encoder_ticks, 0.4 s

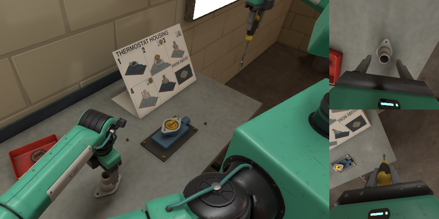R joints 118 62 -91 97 107 -111 -141, 538 -395 363, 0 0 -100, -1 -100 0, 33. L joints 75 74 -81 133 -97 89 -17, 413 323 87, 1 0 -100, -97 -25 -1, 75. Torso joints 597. Base. Camera -11 444 738, 58 -46 -67, -57 -82 6
3389,2748,1011,3149,3262,782,446,33,2898,2888,1132,3556,941,3055,1852,75,597,0,0,2048

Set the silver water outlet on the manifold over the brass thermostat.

3389,2748,1011,3149,3263,781,446,23,2857,2876,1067,3536,863,2986,1849,75,596,0,0,2048
